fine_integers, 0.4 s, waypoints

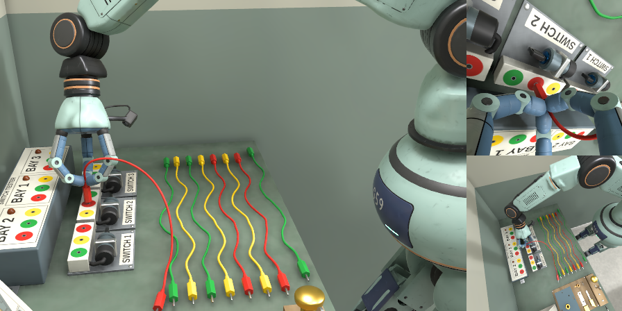R 580 -64 61, 2 42 -91, -2 91 42, 1, tips 0 -6 130, 9 4 132, -8 4 132. Base. Camera 455 749 483, -14 -90 -42, -99 15 0
57967,-6448,6146,-197,30405,6721,103,0,-612,13018,913,418,13237,-849,401,13231,0,0,0

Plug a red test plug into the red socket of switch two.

57868,-6403,4521,-190,30428,6709,0,0,-40,12632,-387,-208,12243,455,-223,12235,-8,3,0
